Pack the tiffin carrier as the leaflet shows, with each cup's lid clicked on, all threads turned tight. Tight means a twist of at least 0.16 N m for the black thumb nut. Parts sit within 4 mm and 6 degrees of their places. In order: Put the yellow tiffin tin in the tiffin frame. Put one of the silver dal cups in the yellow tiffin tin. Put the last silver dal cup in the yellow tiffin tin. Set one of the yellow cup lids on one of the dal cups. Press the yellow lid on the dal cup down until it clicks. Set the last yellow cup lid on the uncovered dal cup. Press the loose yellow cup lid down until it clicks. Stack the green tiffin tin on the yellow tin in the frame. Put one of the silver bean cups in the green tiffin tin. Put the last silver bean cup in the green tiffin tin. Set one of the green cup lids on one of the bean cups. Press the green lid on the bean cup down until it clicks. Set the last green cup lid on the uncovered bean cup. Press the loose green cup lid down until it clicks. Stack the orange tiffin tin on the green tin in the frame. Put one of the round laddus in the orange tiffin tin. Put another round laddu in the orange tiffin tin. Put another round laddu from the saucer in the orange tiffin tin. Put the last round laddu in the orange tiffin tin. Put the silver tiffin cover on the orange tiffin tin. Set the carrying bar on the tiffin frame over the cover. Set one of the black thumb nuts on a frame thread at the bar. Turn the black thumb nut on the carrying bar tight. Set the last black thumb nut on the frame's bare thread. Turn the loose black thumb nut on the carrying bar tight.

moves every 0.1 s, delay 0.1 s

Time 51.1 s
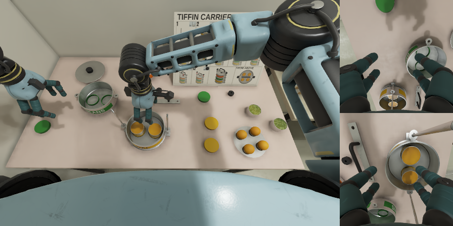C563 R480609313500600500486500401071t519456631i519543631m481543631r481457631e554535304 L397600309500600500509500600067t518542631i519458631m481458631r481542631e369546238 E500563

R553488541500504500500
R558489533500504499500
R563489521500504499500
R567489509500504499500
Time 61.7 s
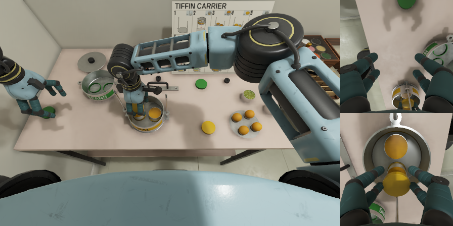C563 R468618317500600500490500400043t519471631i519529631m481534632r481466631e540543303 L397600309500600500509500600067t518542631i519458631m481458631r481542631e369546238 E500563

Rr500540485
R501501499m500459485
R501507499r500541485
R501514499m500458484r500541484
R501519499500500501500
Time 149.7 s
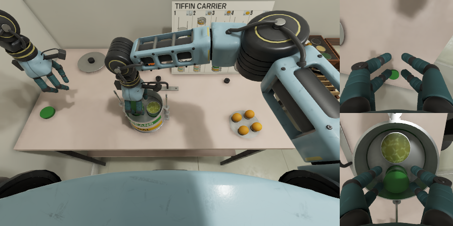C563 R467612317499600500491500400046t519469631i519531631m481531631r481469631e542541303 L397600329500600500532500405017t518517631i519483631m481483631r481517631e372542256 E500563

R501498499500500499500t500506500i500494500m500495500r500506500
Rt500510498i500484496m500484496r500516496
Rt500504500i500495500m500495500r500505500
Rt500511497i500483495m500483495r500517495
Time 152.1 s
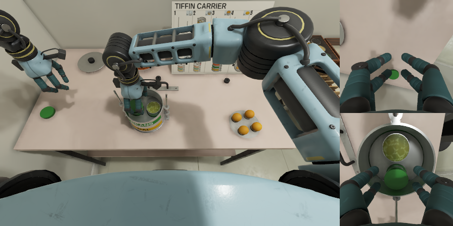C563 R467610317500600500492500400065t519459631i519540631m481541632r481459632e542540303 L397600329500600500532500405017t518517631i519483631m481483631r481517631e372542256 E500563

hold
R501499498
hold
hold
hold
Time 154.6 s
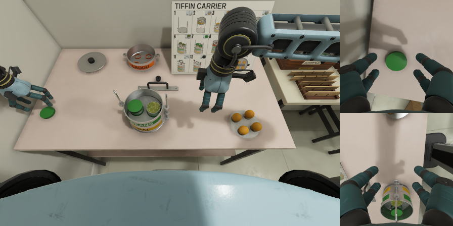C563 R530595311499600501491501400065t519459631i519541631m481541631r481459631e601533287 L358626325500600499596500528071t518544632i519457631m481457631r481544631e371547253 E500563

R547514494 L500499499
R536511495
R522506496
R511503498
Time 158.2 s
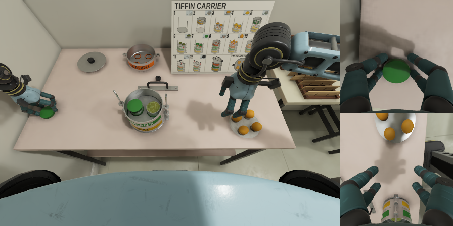C563 R546600309500600500492500400065t519459631i519541631m481541631r481459631e613538273 L358636325500600500596500527040t518529631i519473631m481465632r481535631e372548257 E500563

Lm500511499r500489499
Lm500512499r500488499
L500495499m500513498r500487498
L500486499m500514498r500486498
L505475499500498500500m500515498r500485498
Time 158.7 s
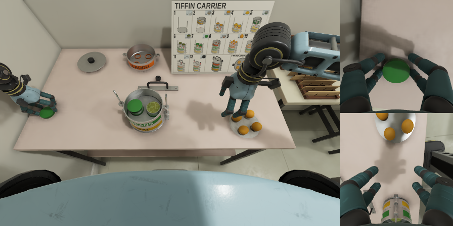C563 R546600309500600500492500400065t519459631i519541631m481541631r481459631e613538273 L358635325500600500596500527042t518529631i519471631m481465632r481535632e372548256 E500563

L513464498500496500500m500516497r500484497
L525458497500494500500m500517497r500483497
L539455496500491500500m500518497r500482497
L552456495500488499500
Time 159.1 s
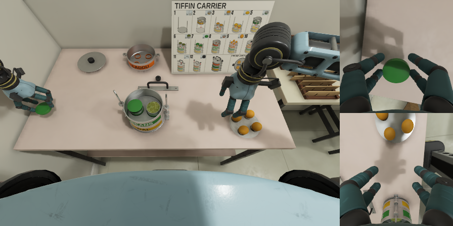C563 R546600309500600500492500400065t519459631i519541631m481541631r481459631e613538273 L364623325500600501595500532042t518529631i519471631m481465632r481534632e371546251 E500563

L560459495499486499500m500519496r500481496
L564462494499485499500m500520496r500480496
L566464494499483500500m500521495r500479495
L568465494500482500500m500522495r500478495
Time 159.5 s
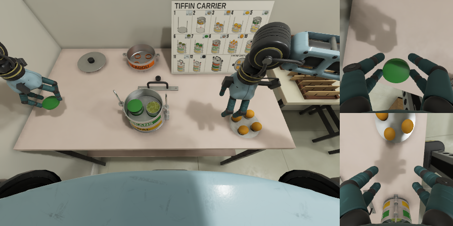C563 R546600309500600500492500400065t519459631i519541631m481541631r481459631e613538273 L381612323500600501589500545042t518529631i519471631m481466632r481534632e370545248 E500563

L569467493500481499500m500523495r500477495
L569468493499480499500m500524494
L569468493499479499500r500476494
L569468493499479499500m500525494r500475494e509486529
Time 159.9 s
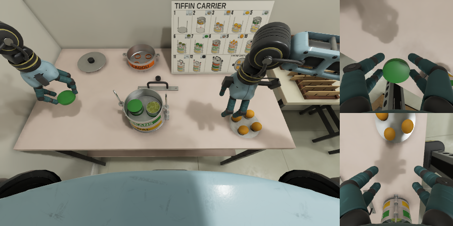C563 R546600309500600500491500400065t519459631i519541631m481541631r481459631e613538273 L406600322499600501575500566042t518529631i519471631m481466632r481534632e371543253 E500563

L569468493499479499500m500526493r500474493
L569468493499479499500m500527493r500473493
L569468493499479499500
L569468493500479499500m500528492r500472492
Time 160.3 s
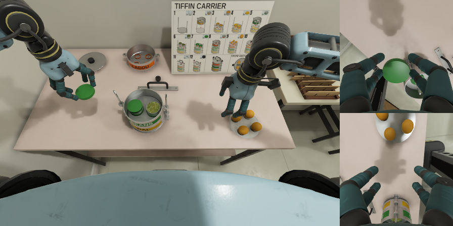C563 R546600309500600500491500400065t519459631i519541631m481541631r481459631e613538273 L428590320500600500558500581042t518529631i519471631m481466631r481534632e375538264 E500563

L569468493500479499500m500529492r500471492
L570472493500480499500m500530491r500470491e533476543
L571477493499480499500e539475544
L570486493499482499500m500531491r500469491e543478542
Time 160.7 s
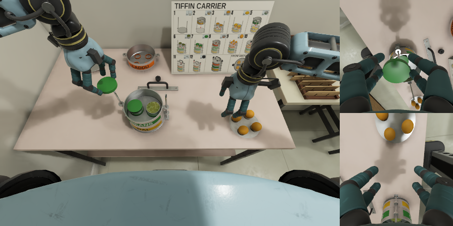C563 R546600309500600500491500400065t519459631i519541631m481541631r481459631e613538273 L450580318499600501538500593042t518529631i519471631m481466631r481534632e385530278 E500563

L566499493499483499500m500532490r500468490
L558517494500485499500m500533490
L548536495500486499500r500467489
L535550496500488499500m500534489r500466489
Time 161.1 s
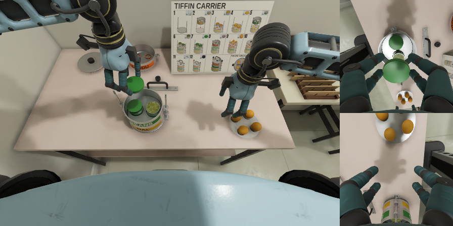C563 R546600309500600500491500400065t519459631i519541631m481541631r481459631e613538273 L467581317499600500523500597042t518529631i519471631m481466631r481534632e395527287 E500563

L523558496500489498500m500535489r500465489
L513555497500492498500m500535488r500465488
L506546498500494499500m500536488r500464488
L502533498m500537487
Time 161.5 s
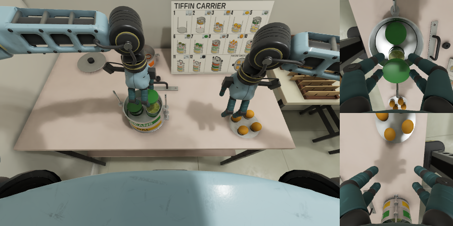C563 R546600309500600500492500400065t519459631i519541631m481541631r481459631e613538273 L475601316500600500511500599042t518529631i519471631m481466631r481534631e403534294 E500563

Lr500463487
Lm500538486
L500502499m500539486r500462486
Lr500461485
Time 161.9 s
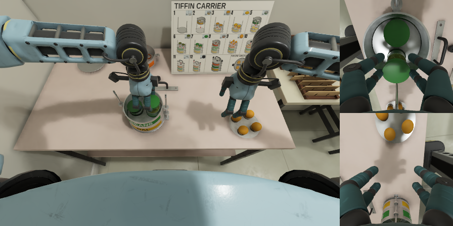C563 R546600309500600500491500400065t519459631i519541631m481541631r481459631e613538273 L475605316500600500509500600042t518529631i519471631m481466631r481534631e403536295 E500563

Lm500540485r500460485
Lm500541485
hold
Lm500542484r500459484
L499500499
Lr500458484
hold
L499500499
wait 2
L499507499e502500501
L500514499500499500500
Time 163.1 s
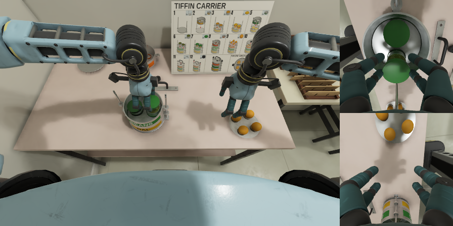C563 R546600309500600500492500400065t519459631i519541631m481541631r481459631e613538273 L475606316500600500509500600042t518529631i519471631m481466631r481534631e403536295 E500563

L500520499
L500522499
L500521499
L500517499501500499500
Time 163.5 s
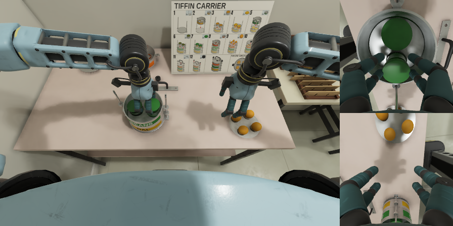C563 R546600309500600500491500400065t519459631i519541631m481541631r481459631e613538273 L475613316500600500508500600042t518529631i519471631m481466631r481534631e404539296 E500563

L500512498
L499507499t500508500i500493500m500537487r500463487
Lt500515500i500486500m500530491r500470491
Lt500513500m500528492r500472492
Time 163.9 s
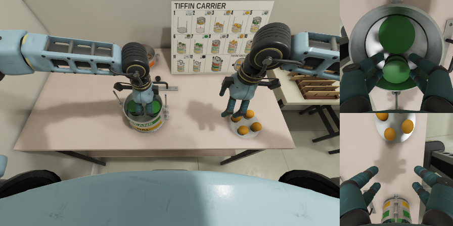C563 R546600309500600500492500400065t519459631i519541631m481541631r481459631e613538273 L475616316501600500508500600054t518536631i519465631m481466631r481534631e404540296 E500563

Li500491500m500527493r500473493
Lm500525493r500475493
Lm500524494r500477494
Lm500522494r500479494
Lm500520495r500480495
Lm500519496r500482496
Lm500517497r500483497
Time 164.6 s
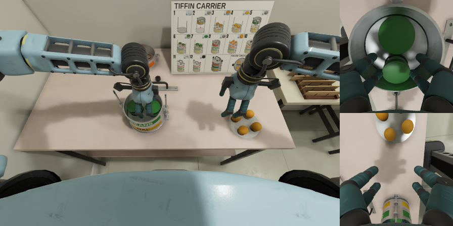C563 R546600309500600500491500400065t519459631i519541631m481541631r481459631e613538273 L475616316501600500508500600070t518543631i519457631m481464631r481536631e404540296 E500563

Lm500515497r500485497
Lm500514498r500487498
Lm500512498r500488498
Lm500510498r500490498
Lm500509499r500492499
Lm500507499r500493499
Lm500506500r500495500
Lm500504500r500496500
Lm500502500r500498500
Lm500501500r500499500
Lm500499500r500501500
Lm500498500r500502500
Lm500497500r500503500
Lm500496500r500505500
Lm500494500r500506500
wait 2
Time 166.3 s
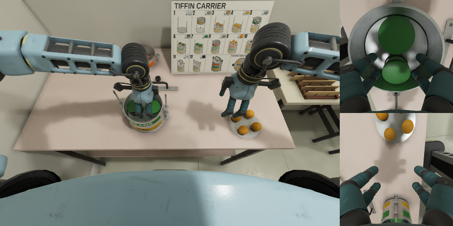C563 R546600309500600500492500400065t519459631i519541631m481541631r481459631e613538273 L475616316501600500508500600070t518543631i519457631m481459631r481541631e404540296 E500563

hold
L499495499
L499491499t500494500i500506500m500506500r500494500
L499487499t500488500i500512500m500512500r500488500
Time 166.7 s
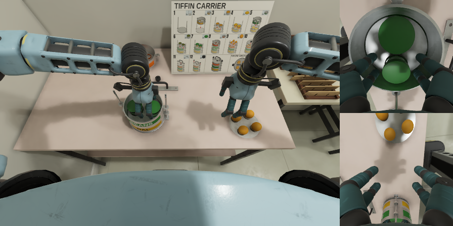C563 R546600309500600500491500400065t519459631i519541631m481541631r481459631e613538273 L475615316500600500509500600069t518542631i519457631m481458631r481542631e404540296 E500563

L499487499t500488500i500512500m500512500r500488500
L499490499t500488500i500512500m500512500r500488500
Lt500488500i500512500m500512500r500488500
Lt500490500i500512500m500511500r500489500
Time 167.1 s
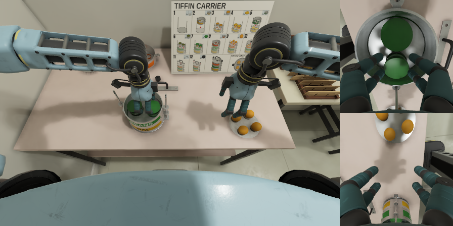C563 R546600309500600500491500400065t519459631i519541631m481541631r481459631e613538273 L475612316501600500509500600039t518527631i519472631m481472631r481528631e403538295 E500563

Lt500490497i500515496m500515496r500485496
Lt500497500i500504500m500504500r500496500
Lt500489497i500515495m500516495r500484495
Lt500480492i500528486m500528486r500472486
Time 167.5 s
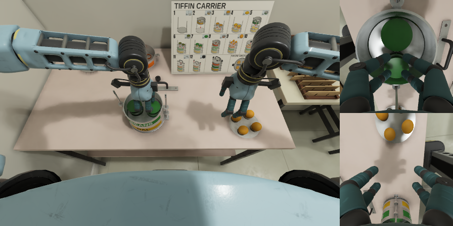C563 R546600309500600500491500400065t519459631i519541631m481541631r481459631e613538273 L475612316501600500508500600018t518517630i519483630m481484630r481516630e403538295 E500563

Lt500503501i500497501m500496501r500504501
L500502499i500488505
L500505499m500486505
L500509499
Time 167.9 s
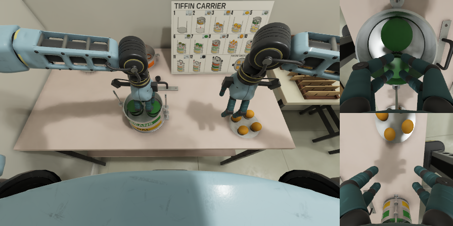C563 R546600309500600500491500400065t519459631i519541631m481541631r481459631e613538273 L475612316501600500508500600019t518519631i519483630m481483630r481517630e403539295 E500563

L499511499r500503501
L499512500
L499514500i500499500r500501501
L499514500m500499501
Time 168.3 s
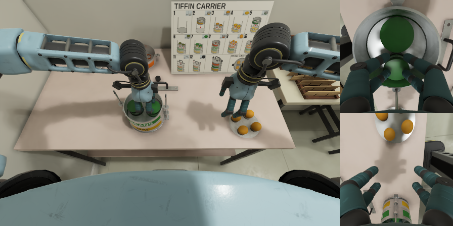C563 R546600310500600500492500400065t519459631i519541631m481541631r481459631e613538274 L475614317501600501509499600023t518520631i519481631m481481630r481519630e403540296 E500563

L499514500m500499502
L499510500
L499503500m500499503r500502502
L499496500r500502503
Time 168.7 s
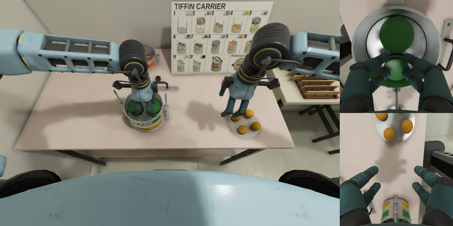C563 R546601310500600500492500400065t519459631i519541631m481541631r481459631e613539274 L475614317502600500508499600024t518520631i519480631m481480630r481519630e403540296 E500563

L499489499
L499487499t500513500i500487500m500484502r500517502
L499488498t500521500i500479500m500476500r500524500
L500493498500500501500m500481499r500519499
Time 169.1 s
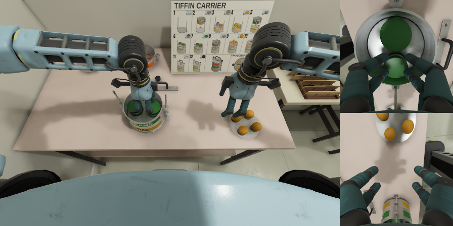C563 R546600309500600500491500400065t519459631i519541631m481541631r481459631e613538273 L475611316501600500508500600044t518531631i519471632m481469633r481531633e403538295 E500563

hold
Lm500497499r500503499
hold
L499500499
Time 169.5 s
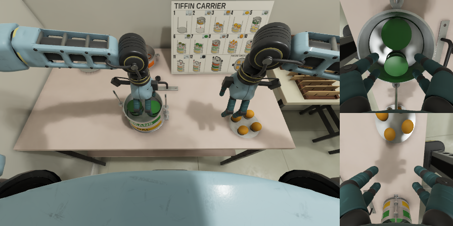C563 R546600309500600500491500400065t519459631i519541631m481541631r481459631e613538273 L475610316500600500508500600065t518541631i519460631m481459631r481541632e403538295 E500563

hold
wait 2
L500494499t500494500i500506500m500505500r500495500
L500488499t500488500i500512500m500511500r500489500
L500481499t500488500i500512500m500511500r500489500
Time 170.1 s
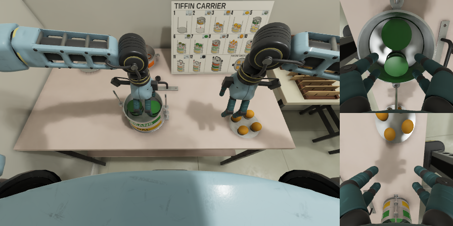C563 R546600309500600500491500400065t519459631i519541631m481541631r481459631e613538273 L475610316500600500508500600060t518538631i519462631m481461631r481539631e403538295 E500563

L499477499t500488500i500512500m500512500r500488500e500488498
L499477499t500488500i500512500m500512500r500488500
L499480499t500489500i500512500m500513500r500487500
L500486499t500495499i500508498m500508498r500492498
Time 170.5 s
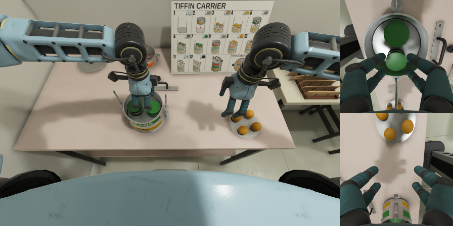C563 R546600309500600500491500400065t519459631i519541631m481541631r481459631e613538273 L475603316500600500508500600030t518522631i519476631m481475632r481525632e402534294 E500563

Lt500484493i500526489m500526489r500474489
Lt500495498i500508497m500509497r500491497
Lt500486495i500520491m500521491r500479491
Lt500502502i500499502m500500502r500500502
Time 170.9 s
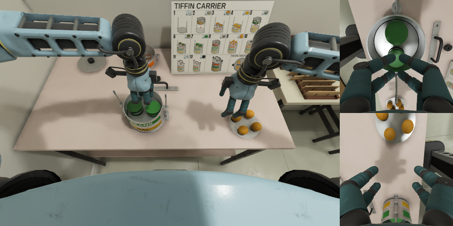C563 R546600309500600500491500400065t519459631i519541631m481541631r481459631e613538273 L475600316500600500508500600001t518511627i519493626m481492626r481508626e403533294 E500563

Lt500507504i500489505m500490505r500510505
B500502497
B501509486
B503520471
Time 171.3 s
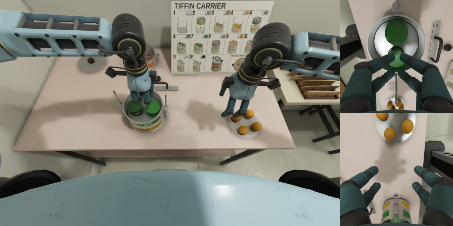C563 R546600309500600500492500400065t519459631i519541631m481541631r481459631e612538272 L475600316500600500508500600013t518516631i519486630m481486630r481514631e402533295 E500563

L497500499 B505530456
Lr500501500 B507538444
B508544435
B509548429
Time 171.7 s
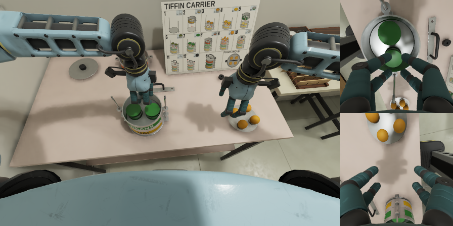C563 R546600309500600500492500400065t519459631i519541631m481541631r481459631e611538271 L475600316500600500508500600017t518517631i519484631m481484631r481516631e401533297 E500563

B509550426
B509549427
B508546431
B507541439
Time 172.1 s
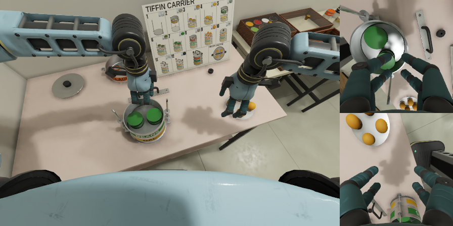C563 R546600309500600500491500400065t519459631i519541631m481541631r481459631e612538270 L475600316500600500508500600017t518517631i519484631m481484631r481517631e402533297 E500563

B506533450
B504524464
B502514479
hold
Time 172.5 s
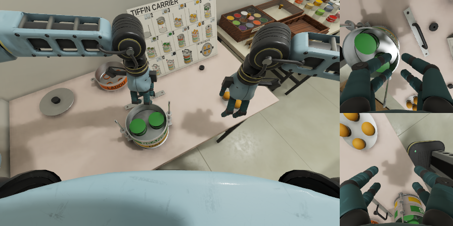C563 R546600309500600500491500400065t519459631i519541631m481541631r481459631e614538272 L475600316500600500508500600017t518517631i519484631m481484631r481517631e403533294 E500563

hold
hold
hold
hold
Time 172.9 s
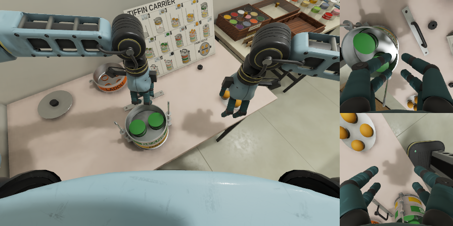C563 R546600309500600500491500400065t519459631i519541631m481541631r481459631e613538273 L475600316500600500508500600017t518517631i519484631m481484631r481517631e402533294 E500563

hold
hold
hold
L494501504501499500500
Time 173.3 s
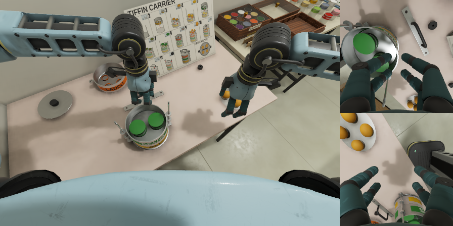C563 R546600309500600500491500400065t519459631i519541631m481541631r481459631e613538273 L475600316500600500508500600017t518517631i519484631m481484631r481517631e403533294 E500563

L487504509501497501500
L477507517503493501500
L469510523504490502500
L463511528506487502500
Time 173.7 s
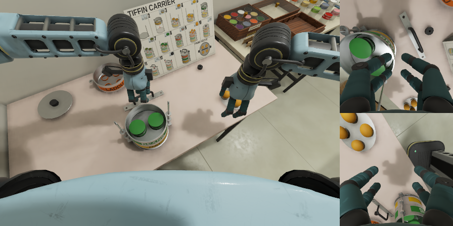C563 R546600309500600500492500400065t519459631i519541631m481541631r481459631e613538273 L470602320499600502504499600017t518517631i519484631m481484631r481517631e401534293 E500563

L460512530506484502500
L461512530507483502500
L462512529508482502500
L462512528508483503500
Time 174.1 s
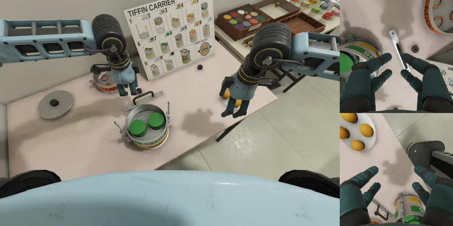C563 R546600309500600500491500400065t519459631i519541631m481541631r481459631e613538273 L457606331496600509484491598017t518517631i519484631m481484631r481517631e394536288 E500563

L462512528509483502500
L461512530509483502500
L460514531509483501500e492504493
L460515531508484501500
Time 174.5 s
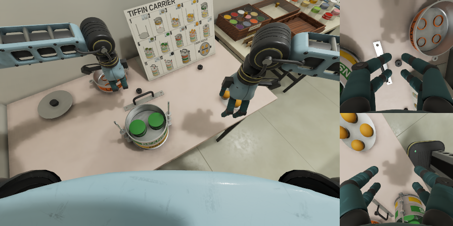C563 R546600309500600500491500400065t519459631i519541631m481541631r481459631e613538273 L444610341492598517466481592017t518517631i519484631m481484631r481517631e390538286 E500563

L462516529507487501500
L469516523505491500500
L478515516503495500500
L487510509
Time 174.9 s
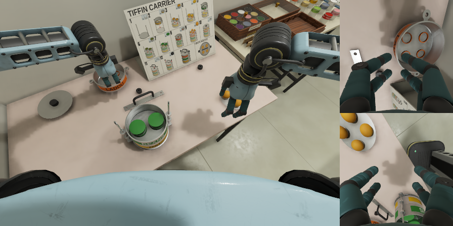C563 R546600309500600500491500400065t519459631i519541631m481541631r481459631e613538273 L433616350489597521455476586017t518517631i519484631m481484631r481517631e389540284 E500563

hold
hold
hold
hold
hold
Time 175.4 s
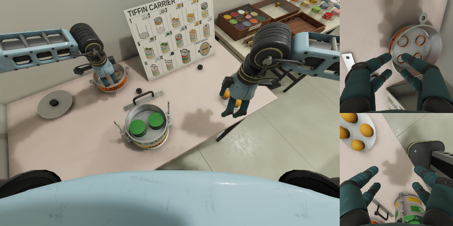C563 R546600309500600500491500400065t519459631i519541631m481541631r481459631e613538273 L432617351489597522455476586017t518517631i519484631m481484631r481517631e389541284 E500563

hold
L501499499
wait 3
L501508499
L501518499
L501527499
L500530499
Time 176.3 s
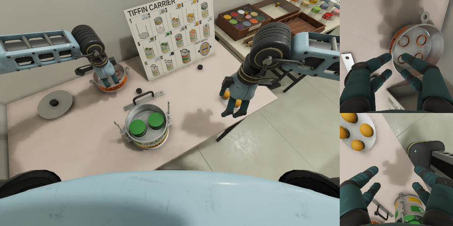C563 R546600309500600500491500400065t519459631i519541631m481541631r481459631e613538273 L432620351489597522455476586017t518517631i519484631m481484631r481517631e390543285 E500563

L500527499
L500522498
L500513499
hold
